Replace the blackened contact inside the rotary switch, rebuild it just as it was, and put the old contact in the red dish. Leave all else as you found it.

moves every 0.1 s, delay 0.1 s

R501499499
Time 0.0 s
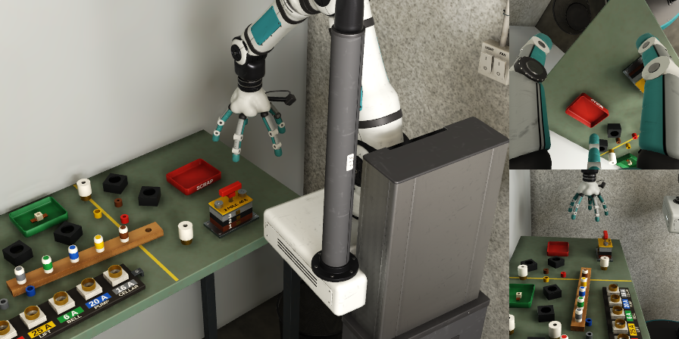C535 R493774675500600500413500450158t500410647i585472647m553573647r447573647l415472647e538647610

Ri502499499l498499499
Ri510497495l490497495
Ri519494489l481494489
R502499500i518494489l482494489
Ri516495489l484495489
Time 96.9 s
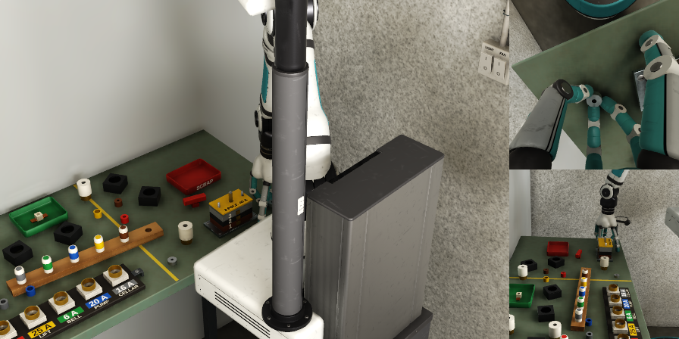C535 R506809656500600500419500559018t500484646i589471645m510514646r490513646l412471645e514657608

Rt500499500
R500500500t500498500m501501500r499501500
Rt500494500i504499498m503504500r497505500l496499498
Rt500489500i513496493m506509500r494509500l489496494
R501498499t500484500i513496492m509513500r491513500l482494490
R501494499t500481500i513496492m508512501r492511501l486495491
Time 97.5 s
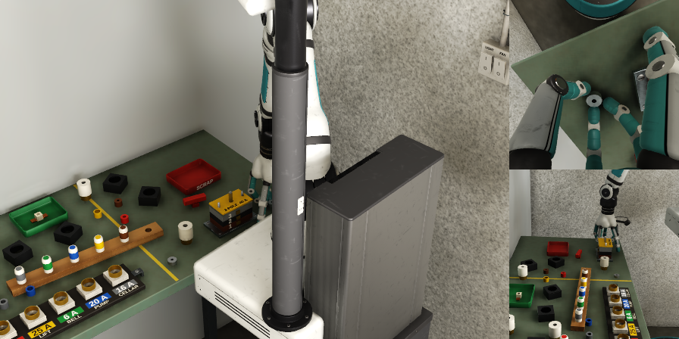C535 R506809656500600500419500559036t500473646i598468640m515521646r485521646l402468640e514657608

R501485499i512496491m507510501r493510501l487496491
R499476498t500491501m506508501r494508501l492497493
R493467495500502500500t500493501i508497494m506508500r494509500l494498495
R486461491500504500500t500492501m507509500r494509500l497499497
R476461484500507500500r495507500
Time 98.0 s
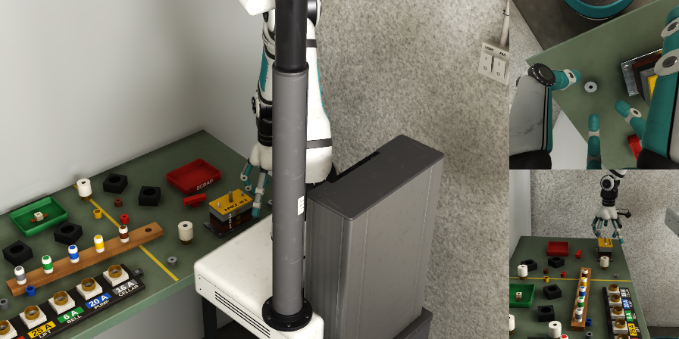C535 R504797655500600500420500561067t500457647i612464630m524533647r476533647l389464630e514652600

R468466479499510500500m503504500
R464473477499511501500i501499498
R464481478500511501500i502499498
R469491481500510500500
R476500484499507500500i503499497
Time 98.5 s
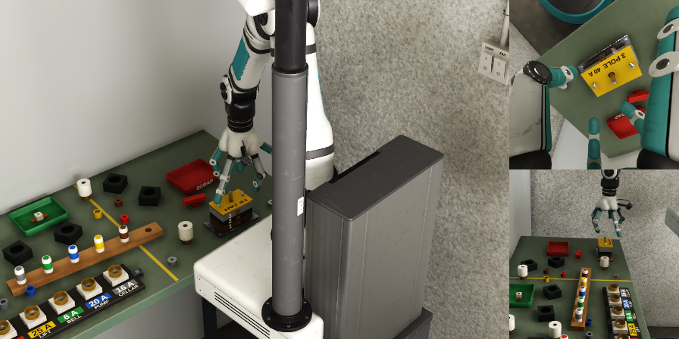C535 R486782643500600501433500574079t500452647i611464631m528538647r472539647l387463629e512644581

R486510491499504501500i501500499
R495518497
R500519500i501500499
R501517500
R501510499
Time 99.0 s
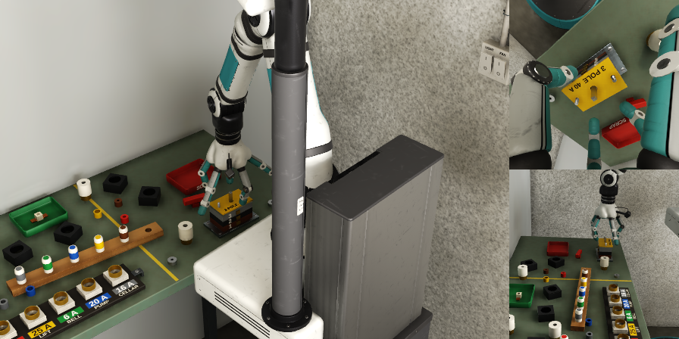C535 R480790640500600500437500578079t500452647i611464631m528539647r472539647l387463629e507645584

hold
hold
R501499500
hold
hold
R501499500
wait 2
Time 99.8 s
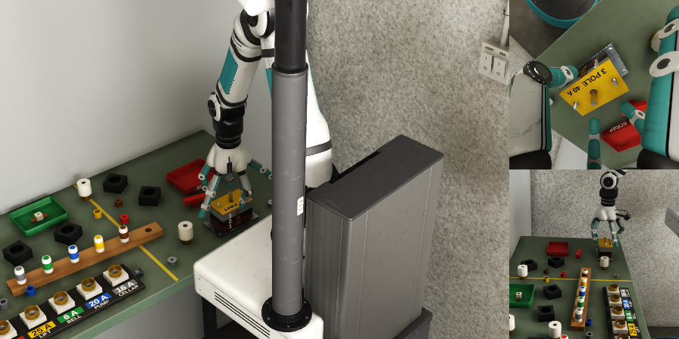C535 R480791640500600500437500578079t500452647i611464631m528539647r472539647l387463629e507646586

R501507500
R500514500
R500513500
R501510500
R501509500
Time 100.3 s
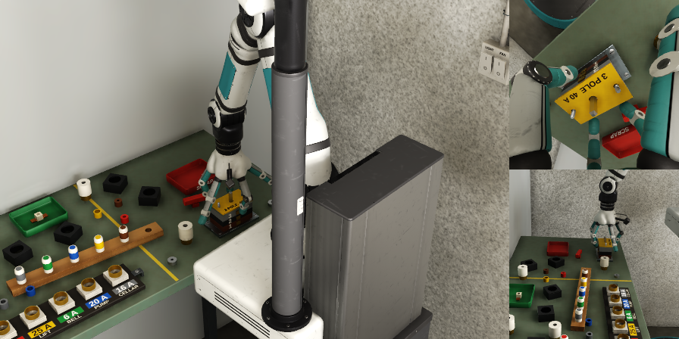C535 R480796640500600500437500578079t500452647i611464631m528539647r472539647l387463629e505648590

R501507500
R501504499
hold
hold
hold
Rt500504500m498497500r502497500
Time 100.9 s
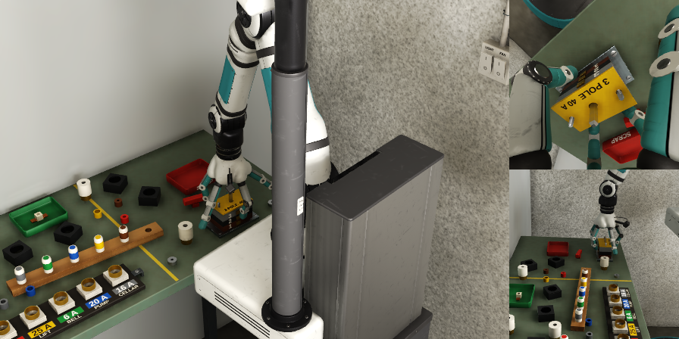C535 R480799640500600500437500578079t500452647i611464631m528539647r472539647l387463629e503650593

Rt500507500m496494500r504494500
Rt500510500m494492500r506492500
Rt500504500
Rt500504499i501500499m498497499r502497499l501500501
Rt500508497i499500501m496495498r504494498l505502504
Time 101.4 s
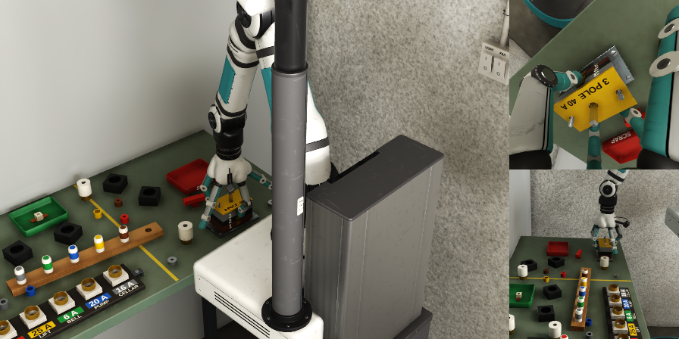C535 R480799640500600500437500578063t500461647i611464631m523532647r477532647l387463629e503650593

Rt500513496i496501504m494492497r506491497l506502505
Ri494502505m494492497r506492497l506502505
R501495500i493502506m494491497r506491497l506502505
R501488500t500511496i494502505l506502505
R501478500i495502504m495491497l506502504
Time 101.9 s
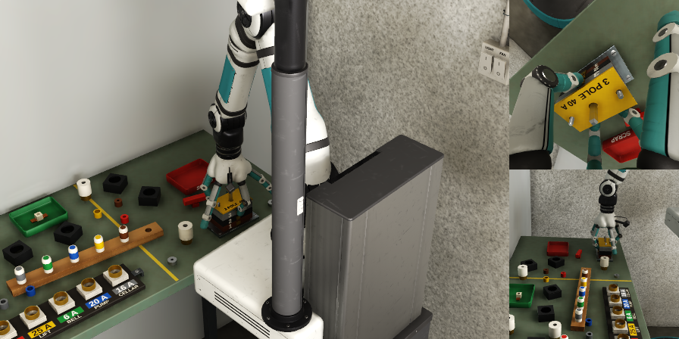C535 R480797640500600500437500578058t500463646i604466637m521531646r479531646l396466636e504649591

R501469499l506502504
R501466499l506502504
R501468499l507502504
R501474505m496491497l507502504
R503483515t500512496l507502504
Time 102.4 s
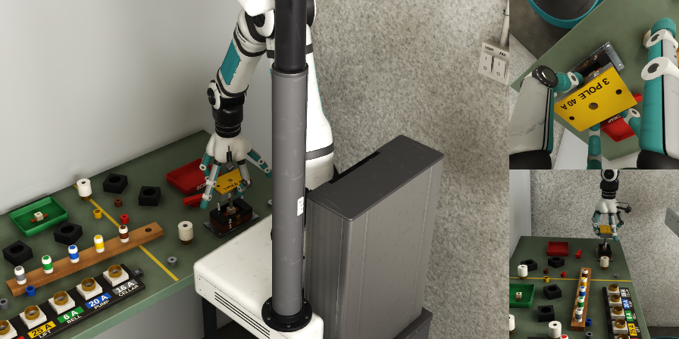C535 R480782640500600500437500578058t500463646i600468640m521531646r479531646l404469642e509644580

R505495528
R506506539
R506517545
R507527546
R506535540i499500500r504491497l501501500
